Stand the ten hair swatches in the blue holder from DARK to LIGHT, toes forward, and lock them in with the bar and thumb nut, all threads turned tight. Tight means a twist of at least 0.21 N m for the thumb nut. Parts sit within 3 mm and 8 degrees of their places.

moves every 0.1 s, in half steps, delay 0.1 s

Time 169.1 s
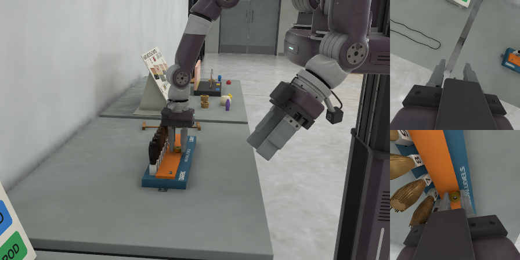C517 R489606550500600500597500478026e521487563 L532560425440579489481500598046e568445434

R498496502500506500500
hold
hold
R500496500500520502500
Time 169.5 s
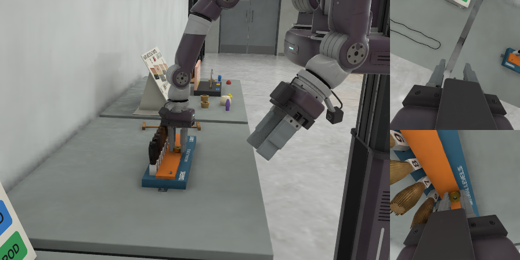C517 R489606550500600500597500475026e521488563 L532560425440579489481500598046e568445434

R500496500500536502500
R500496502500530500500
hold
hold
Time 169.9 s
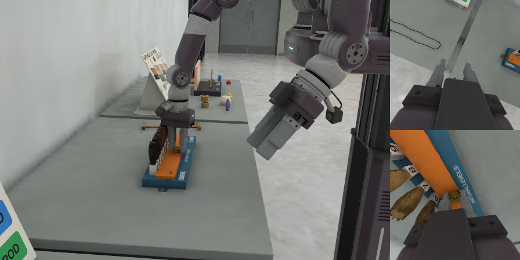C517 R489606550500600500592500460026e521487563 L532560425440579489481500598046e568445434

hold
R500496502500504500512
hold
hold
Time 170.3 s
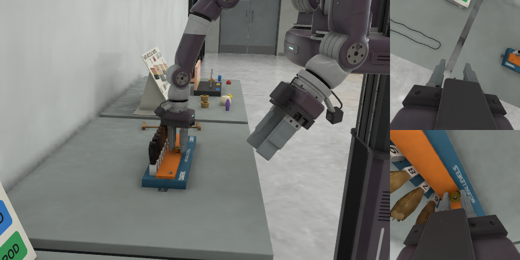C517 R489606550500600500591500459038e521487563 L532560425440579489481500598046e568445434

hold
R502496502
R502480502
R502458502
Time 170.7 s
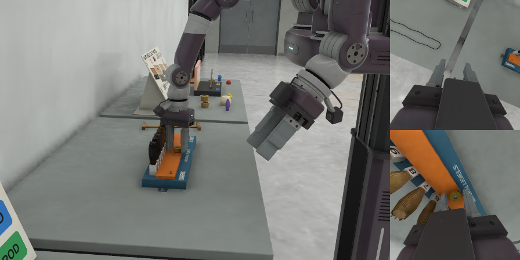C517 R489604550500600500591500458038e521486563 L532560425440579489481500598046e568445434

R502438502
R505424503
R509412513
R515406524
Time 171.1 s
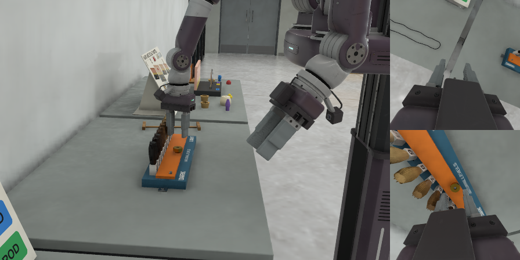C517 R490586552500600500591500458038e522471564 L532560425440579489481500598046e568445434

R525410542
R534420557
R540432569
R544444579502500498522
